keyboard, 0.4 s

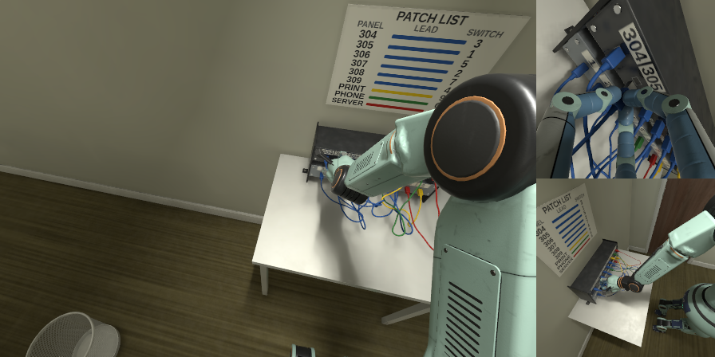R 236 583 517, 17 60 78, 91 -40 11, 7, tips 0 -14 145, 6 2 142, -12 7 146. Base. Camera 758, 0 79 62, 100 0 0

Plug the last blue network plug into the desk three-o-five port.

> x7 thumb 0 -3 1 middle -2 5 2
